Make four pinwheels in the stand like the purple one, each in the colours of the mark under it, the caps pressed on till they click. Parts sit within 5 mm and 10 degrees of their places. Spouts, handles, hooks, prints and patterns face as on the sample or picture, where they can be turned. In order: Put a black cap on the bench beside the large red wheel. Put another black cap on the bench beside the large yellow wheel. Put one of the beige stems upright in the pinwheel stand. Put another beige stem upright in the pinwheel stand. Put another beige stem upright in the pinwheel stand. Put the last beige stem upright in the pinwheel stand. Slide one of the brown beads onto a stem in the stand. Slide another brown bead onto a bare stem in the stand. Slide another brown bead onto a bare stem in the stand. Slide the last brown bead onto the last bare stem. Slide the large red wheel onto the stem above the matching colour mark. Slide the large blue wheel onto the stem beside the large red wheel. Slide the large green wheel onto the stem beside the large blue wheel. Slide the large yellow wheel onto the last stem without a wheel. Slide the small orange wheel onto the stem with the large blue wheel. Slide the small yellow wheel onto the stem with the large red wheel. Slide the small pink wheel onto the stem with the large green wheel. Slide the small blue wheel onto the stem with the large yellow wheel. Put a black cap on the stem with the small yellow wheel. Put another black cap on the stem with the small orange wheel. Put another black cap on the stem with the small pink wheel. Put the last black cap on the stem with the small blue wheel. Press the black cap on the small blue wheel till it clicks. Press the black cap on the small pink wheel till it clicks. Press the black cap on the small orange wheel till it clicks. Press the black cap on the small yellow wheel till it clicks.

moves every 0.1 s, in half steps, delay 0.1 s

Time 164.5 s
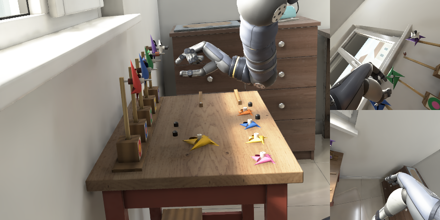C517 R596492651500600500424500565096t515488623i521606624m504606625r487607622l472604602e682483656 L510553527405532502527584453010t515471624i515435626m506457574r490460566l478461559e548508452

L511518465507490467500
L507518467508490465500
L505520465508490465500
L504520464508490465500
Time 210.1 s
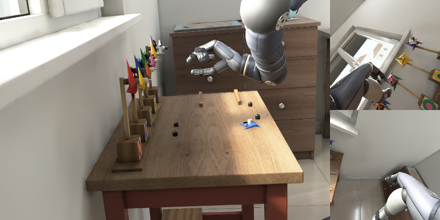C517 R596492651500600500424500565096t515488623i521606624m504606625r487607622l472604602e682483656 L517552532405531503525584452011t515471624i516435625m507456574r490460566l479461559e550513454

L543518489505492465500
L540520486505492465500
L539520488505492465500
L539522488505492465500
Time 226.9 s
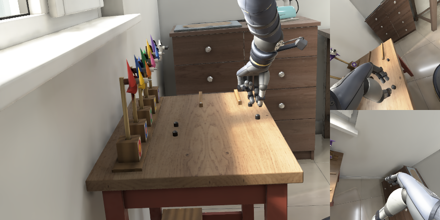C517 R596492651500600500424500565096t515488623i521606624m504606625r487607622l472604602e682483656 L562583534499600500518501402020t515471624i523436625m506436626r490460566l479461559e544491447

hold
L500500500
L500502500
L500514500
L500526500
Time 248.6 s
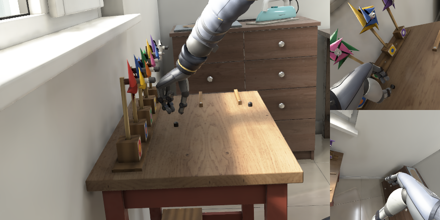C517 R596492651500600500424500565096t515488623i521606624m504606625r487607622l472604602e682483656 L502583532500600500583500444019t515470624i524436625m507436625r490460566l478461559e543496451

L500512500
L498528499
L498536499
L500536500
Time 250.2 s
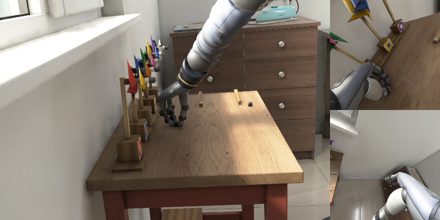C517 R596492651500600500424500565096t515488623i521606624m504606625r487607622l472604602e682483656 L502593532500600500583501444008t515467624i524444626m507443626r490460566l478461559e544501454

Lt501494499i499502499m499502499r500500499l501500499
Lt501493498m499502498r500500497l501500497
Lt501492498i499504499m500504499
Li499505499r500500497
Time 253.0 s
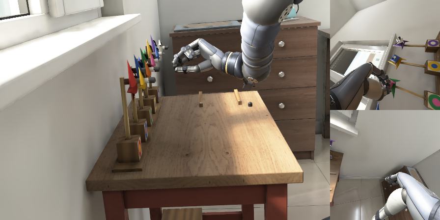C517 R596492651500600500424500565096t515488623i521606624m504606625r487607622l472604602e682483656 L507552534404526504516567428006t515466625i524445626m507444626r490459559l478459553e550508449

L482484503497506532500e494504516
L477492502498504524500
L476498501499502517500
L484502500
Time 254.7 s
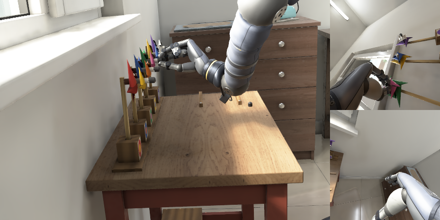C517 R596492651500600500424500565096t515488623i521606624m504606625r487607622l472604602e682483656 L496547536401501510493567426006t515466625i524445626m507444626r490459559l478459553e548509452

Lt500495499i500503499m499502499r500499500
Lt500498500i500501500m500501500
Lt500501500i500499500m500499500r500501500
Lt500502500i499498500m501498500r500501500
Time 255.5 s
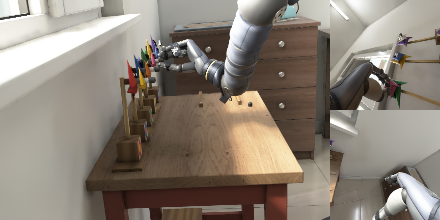C517 R596492651500600500424500565096t515488623i521606624m504606625r487607622l472604602e682483656 L496547536401501510493567426015t515470625i524440626m507440626r490460559l478459553e548509452

Ll501502505
Lt500499500r500499503l501502503
Lm499500500r500500502l501501503
Lr500500502
hold
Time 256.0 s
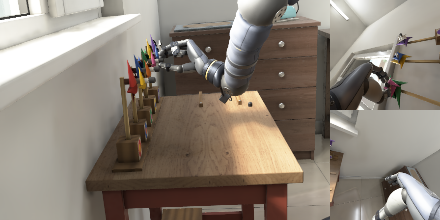C517 R596492651500600500424500565096t515488623i521606624m504606625r487607622l472604602e682483656 L496547536401501510493567426021t515471624i524435625m506436625r490459564l479461559e548509452

Lr500500502
L506500499
L530498499499500494500
L557500497500500487500
L575504507499500476500
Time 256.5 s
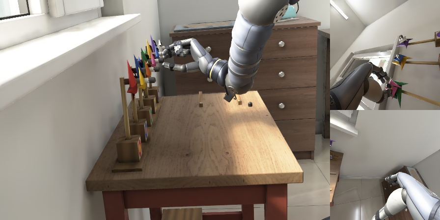C517 R596492651500600500424500565096t515488623i521606624m504606625r487607622l472604602e682483656 L500547535401504510495567426020t515471624i524435625m506436625r490460566l479461559e549508451

L581510515498498467500
L576516524496498463500
L567522529498500462500e500510510
L560522531498500462500e497512516
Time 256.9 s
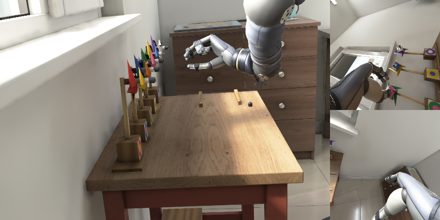C517 R596492651500600500424500565096t515488623i521606624m504606625r487607622l472604602e682483656 L518551539405529509512564425020t515471624i524435625m506436625r490460566l479461559e550509449

L557522531498498462500e498518519
L554524532498498462500
L551524532498498462500
L549524532499498460500
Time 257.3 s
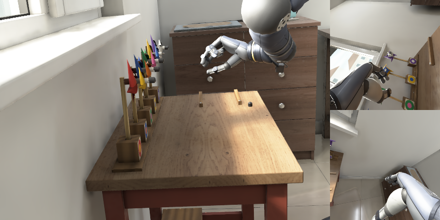C517 R596492651500600500424500565096t515488623i521606624m504606625r487607622l472604602e682483656 L530557546417555507531557424020t515471624i524435625m506436625r490460566l479461559e550513453

L549526532499498460500
L547526534498500462500
L547526534498500462500
L544526534498498462500e498516534
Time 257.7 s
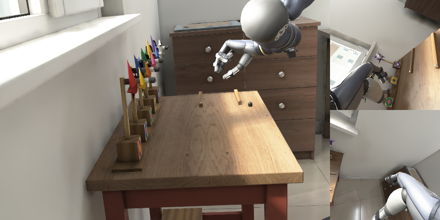C517 R596492651500600500424500565096t515488623i521606624m504606625r487607622l472604602e682483656 L542564553437577505547544423020t515471624i524435625m506436625r490460566l479461559e551518459

L544528534498498462500e496514536
L543528533498498462500
L541530532498498462500
L540532530498498462500
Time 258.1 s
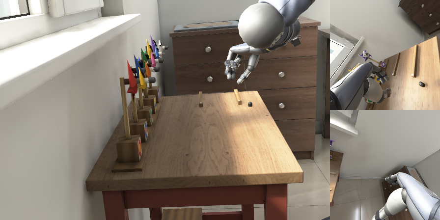C517 R596492651500600500424500565096t515488623i521606624m504606625r487607622l472604602e682483656 L553571560462592503559527423020t515471624i524435625m506436625r490460566l479461559e551522466

L538534529498498462500
L535534526499500463500
L529536521500500466500
L517530514500498474500
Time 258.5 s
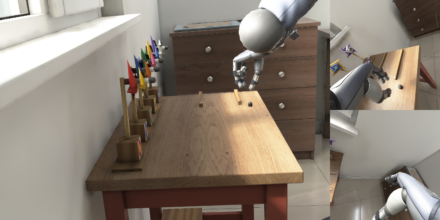C517 R596492651500600500424500565096t515488623i521606624m504606625r487607622l472604602e682483656 L562579566489599501564508424020t515471624i524435625m506436625r490460566l479461559e552525472

L506524505500498484500e497498503
L502512501499500492500
hold
L498500499
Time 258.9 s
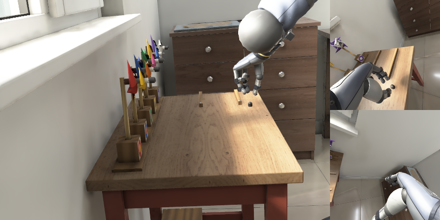C517 R596492651500600500424500565096t515488623i521606624m504606625r487607622l472604602e682483656 L564583568500600500565500424020t515471624i524435625m506436625r490460566l479461559e552526473

hold
L500502500
L501514498
L501528498
L500534500
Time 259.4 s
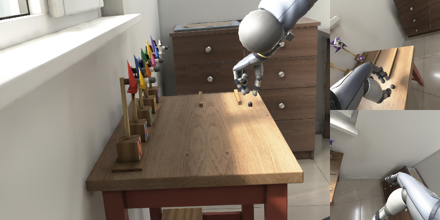C517 R596492651500600500424500565096t515488623i521606624m504606625r487607622l472604602e682483656 L564584568500600500565500424020t515471624i524435625m506436625r490460566l479461559e552526473

L500534500
L500530500
L500522500
L500512500
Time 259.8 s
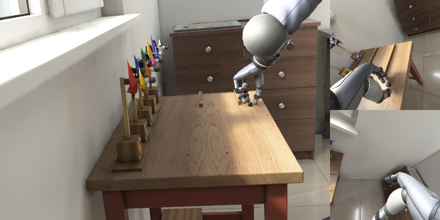C517 R596492651500600500424500565096t515488623i521606624m504606625r487607622l472604602e682483656 L564591568500600500565500424020t515471624i524435625m506436625r490460566l479461559e554528473

hold
hold
Lt501496500i500504500m501503500
Li500505500m500504500
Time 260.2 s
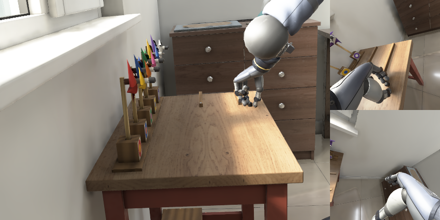C517 R596492651500600500424500565096t515488623i521606624m504606625r487607622l472604602e682483656 L564593568500600500565500424020t514471624i524435625m506436625r490460566l479461559e555529473

Li500505500
Lt500495500i500505500m500504500
Li500505500m500504500
Lt500495500i500506500m500504500
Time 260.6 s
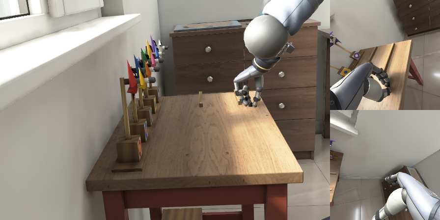C517 R596492651500600500424500565096t515488623i521606624m504606625r487607622l472604602e682483656 L564593568500600500565500424011t515468625i524442626m506441625r490460566l479461559e555529473

Lt500494500i500506500m500504501
Lt500499499i500502499m500505500
Lt501494498i499502499m500501499r500500499
Lt501492497i499502498m500501498r500500497l500500498
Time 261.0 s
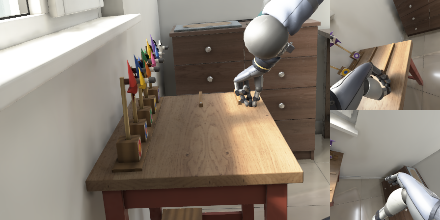C517 R596492651500600500424500565096t515488623i521606624m504606625r487607622l472604602e682483656 L564593568500600500565500424007t515467625i524445626m506445626r490460566l479461559e554529473

hold
Lt501492498i499504499m500502499r500500497l500500497
Lm500503499r500500497
Lr500500497l501500498
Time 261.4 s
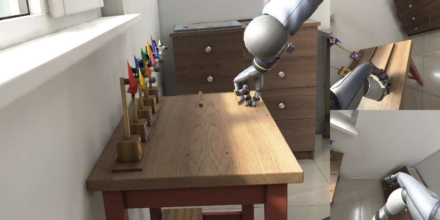C517 R596492651500600500424500565096t515488623i521606624m504606625r487607622l472604602e682483656 L564593568500600500565500424007t515466624i524445626m506443625r490460563l479461557e555529473

Lr500500497l500499498
L498498499500500503500
L500480500500500510500
L500460500502500520500t500494499i500503499r500499499
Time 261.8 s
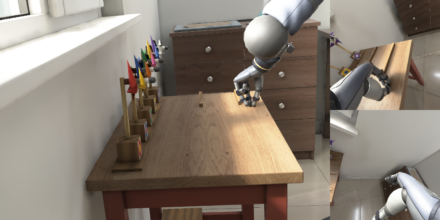C517 R596492651500600500424500565096t515488623i521606624m504606625r487607622l472604602e682483656 L564593568499600500565501424006t515466624i524445626m506443625r490460560l479460555e555529473

L492450501501500530500r500499500e495496506
L480448499500502534500e492494509
L470450499501502537500e492496506
L463456498502500538500t501493498i499503499e495496503
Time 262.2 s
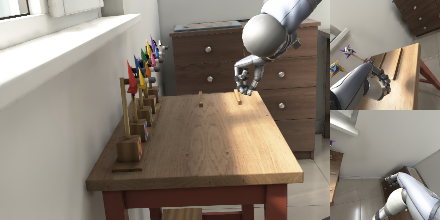C517 R596492651500600500424500565096t515488623i521606624m504606625r487607622l472604602e682483656 L561583568479598501563514424006t514466625i524445626m506443625r490459560l478460554e554528474

L457460498502500538500
L457462498502502538500
L456464497501502540500m500504498r499499499l500500499
L453464497501500540500
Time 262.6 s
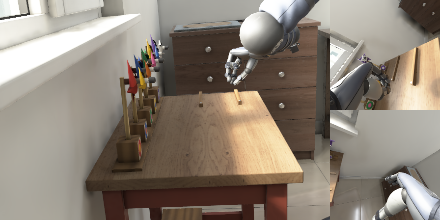C517 R596492651500600500424500565096t515488623i521606624m504606625r487607622l472604602e682483656 L551573567452588503556533424006t514466625i524445626m506443625r490459560l478460554e553527474

L450466498501500537500
L449468496501500537500
L447470498502502538500e488484498
L447470498502502538500e487484500
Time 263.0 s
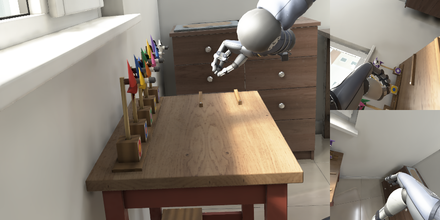C517 R596492651500600500424500565096t515488623i521606624m504606625r487607622l472604602e682483656 L538564567426568504541550424006t515466625i524445626m507444625r490458559l478460554e551525474

L447470498502502538500
L447472498502500538500
L446472497502500538500
L444472498501500537500
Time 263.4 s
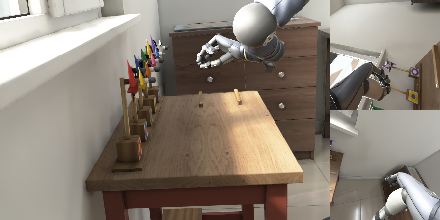C517 R596492651500600500424500565096t515488623i521606624m504606625r487607622l472604602e682483656 L525557567410543506524561425006t515466625i524445626m507444625r490458559l478460554e549522473

L444472498501502537500
L443474500502502538500
L443480500502500535500t502493498e490490512
L446486500502500533500
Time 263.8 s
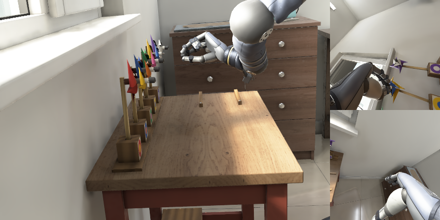C517 R596492651500600500424500565096t515488623i521606624m504606625r487607622l472604602e682483656 L512550567402516507505566425006t515466625i524445626m507444625r490458559l478460554e547520474

L457492501501502524500
L472500500500502516500
L486500501
hold
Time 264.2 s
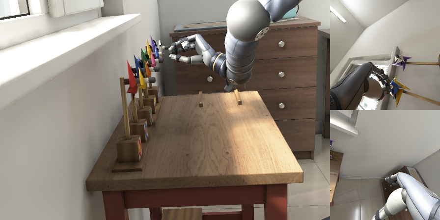C517 R596492651500600500424500565096t515488623i521606624m504606625r487607622l472604602e682483656 L504548567400500508494567426006t515466625i524445626m507444625r490458559l478460554e546519476

L500498500
hold
hold
hold
L493498499
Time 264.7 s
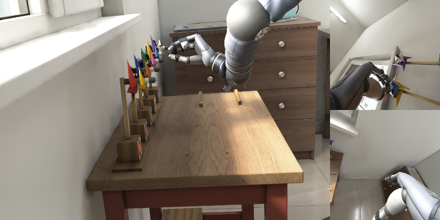C517 R596492651500600500424500565096t515488623i521606624m504606625r487607622l472604602e682483656 L503548567400500508494567426006t515466625i524445626m507444625r490458559l478460554e546519477

L486498499
L483498499
L484500500500502500500
L486500501
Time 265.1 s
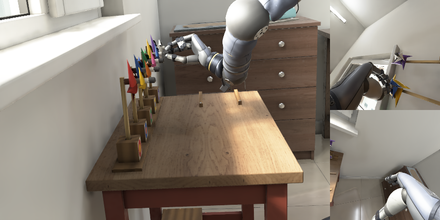C517 R596492651500600500424500565096t515488623i521606624m504606625r487607622l472604602e682483656 L501547567400500508494567426006t515466625i524445626m507444625r490458559l478460554e545519476

L489500501
hold
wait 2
Lt500496499i499502499m500502499
Lt500499500i500501500m500501500
